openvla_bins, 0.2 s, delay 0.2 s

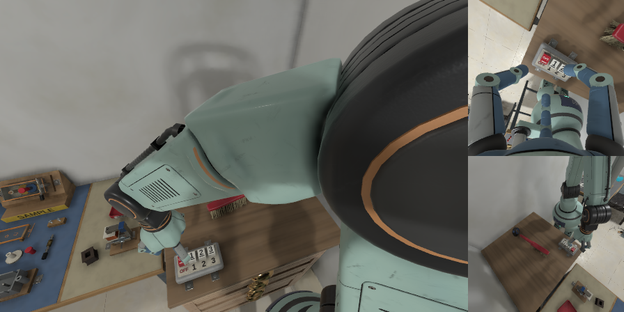R -157 234 489, 0 71 71, 95 -22 21, 65, tips 0 -40 146, 35 20 147, -35 20 146. Base. Camera 672, 0 -72 -70

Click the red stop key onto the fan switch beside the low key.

128 127 127 126 128 128 117 128 128 128 128 128 128 128 128 128 128 128 128
